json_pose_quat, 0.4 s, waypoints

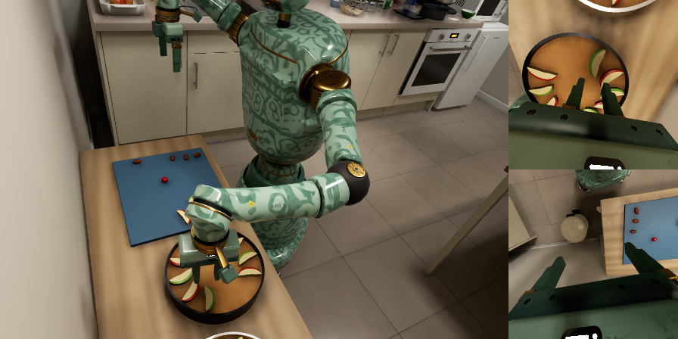R 407 -163 271, 0 0 -100, 0 100 0, 110. L 556 469 82, 0 1 -100, 96 -28 0, 32. Base. Camera 730 792 704, -46 -60 -65, -85 50 14
{"right": {"position": [0.407, -0.163, 0.271], "rotation": [0.001, 0.000, -1.000, 0.000], "gripper": 0.110}, "left": {"position": [0.556, 0.469, 0.082], "rotation": [0.002, -0.801, -0.599, -0.002], "gripper": 0.032}, "base": [0.000, 0.000, 0.000]}

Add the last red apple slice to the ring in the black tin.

{"right": {"position": [0.407, -0.164, 0.271]}, "left": {"position": [0.529, 0.321, 0.084], "rotation": [-0.001, -0.706, -0.709, 0.000]}}
